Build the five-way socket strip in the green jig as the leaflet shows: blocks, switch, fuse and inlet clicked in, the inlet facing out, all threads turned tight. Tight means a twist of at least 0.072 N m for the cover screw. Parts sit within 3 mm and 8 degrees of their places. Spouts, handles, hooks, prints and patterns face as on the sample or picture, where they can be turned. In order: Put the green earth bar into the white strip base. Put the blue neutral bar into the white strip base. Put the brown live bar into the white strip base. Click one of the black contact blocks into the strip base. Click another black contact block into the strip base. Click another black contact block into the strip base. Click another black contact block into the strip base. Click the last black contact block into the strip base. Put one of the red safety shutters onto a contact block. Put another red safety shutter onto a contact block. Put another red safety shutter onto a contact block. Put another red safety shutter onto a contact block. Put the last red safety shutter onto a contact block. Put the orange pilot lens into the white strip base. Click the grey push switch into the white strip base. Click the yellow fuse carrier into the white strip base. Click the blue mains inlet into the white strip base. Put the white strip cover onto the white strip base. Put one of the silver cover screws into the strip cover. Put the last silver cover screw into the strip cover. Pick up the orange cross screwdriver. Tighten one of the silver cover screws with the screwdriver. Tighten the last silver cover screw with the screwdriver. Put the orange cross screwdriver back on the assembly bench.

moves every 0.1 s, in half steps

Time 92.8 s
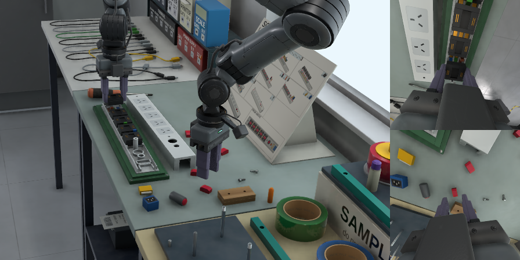C526 R517682566500600500555500584034e556570515 L451681663500600500406500466043e431561723

L500510500
L499510499
L500510500
L500510500
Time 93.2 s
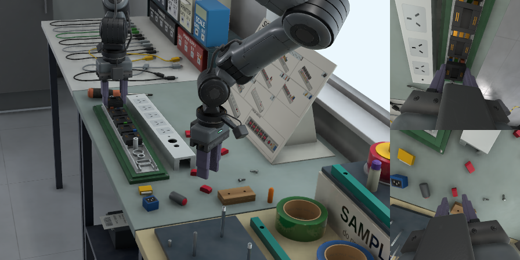C526 R517682566500600500555500584034e556570515 L451683663500600500406500466043e431563722

L501510499
L501510499
L500510500
L499510501
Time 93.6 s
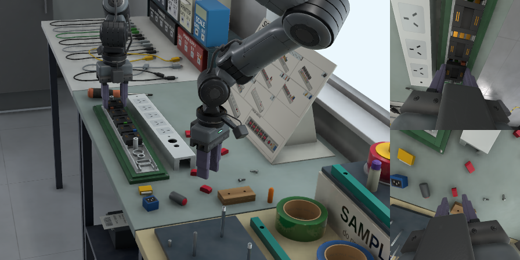C526 R517682566500600500555500584034e556570515 L451686663500600500406500466043e432565722

L500510500
L500510500
L500510500
L500514500
